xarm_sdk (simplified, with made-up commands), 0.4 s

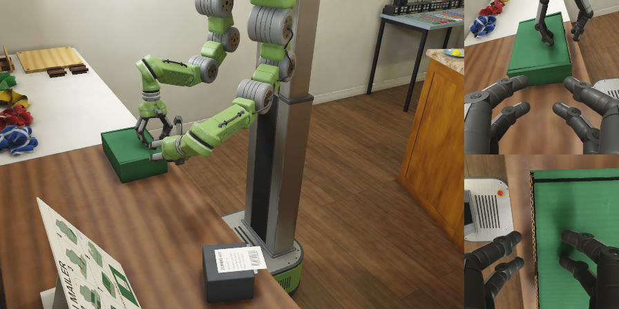R 407 10 88, 2 8 -100, 100 2 2, 47, tips 19 -31 146, 18 31 147, -18 31 146, -18 -31 146. L 445 207 143, 16 -82 -55, -97 -1 -26, 41, tips 18 33 147, 18 -23 147, -18 -22 146, -18 22 147. Base. Camera 798 1304 800, -41 -76 -50, -89 46 3
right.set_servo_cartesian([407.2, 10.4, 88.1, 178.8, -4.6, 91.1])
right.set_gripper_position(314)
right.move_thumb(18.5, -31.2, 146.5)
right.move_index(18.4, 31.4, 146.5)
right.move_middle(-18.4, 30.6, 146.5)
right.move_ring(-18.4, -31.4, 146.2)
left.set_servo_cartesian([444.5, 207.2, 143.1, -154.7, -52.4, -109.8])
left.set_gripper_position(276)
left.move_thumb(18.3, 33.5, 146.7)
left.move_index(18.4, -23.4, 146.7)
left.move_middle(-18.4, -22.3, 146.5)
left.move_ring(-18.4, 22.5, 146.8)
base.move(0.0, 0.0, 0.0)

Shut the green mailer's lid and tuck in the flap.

right.set_servo_cartesian([415.7, -19.3, 120.2, 177.8, -6.2, 91.3])
right.set_gripper_position(325)
right.move_thumb(18.5, -30.9, 146.5)
right.move_index(18.4, 31.0, 146.5)
right.move_middle(-18.4, 38.5, 147.1)
right.move_ring(-18.4, -31.6, 146.2)
left.set_servo_cartesian([446.1, 207.4, 142.3, -154.8, -52.4, -109.7])
left.set_gripper_position(166)
left.move_thumb(18.3, 23.1, 146.7)
left.move_index(18.4, -17.4, 145.7)
left.move_middle(-18.4, -17.5, 145.4)
left.move_ring(-18.4, 17.7, 145.7)
base.move(-0.1, 0.1, 0.0)
